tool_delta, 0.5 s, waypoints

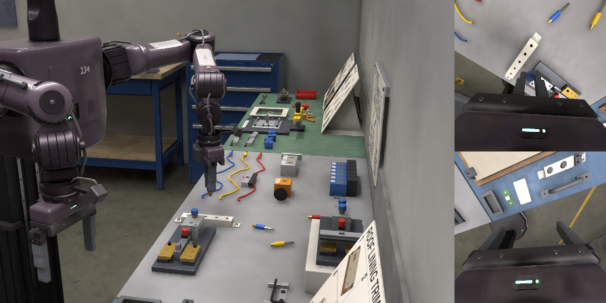R -289 483 865, 0 100 0, -43 0 -90, 110. L -50 559 1417, 0 100 0, 36 0 -93, 18. Base. Camera 694, 0 31 95, 100 1 0

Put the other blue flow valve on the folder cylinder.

R500500500 L466526500501499407482 B500500500
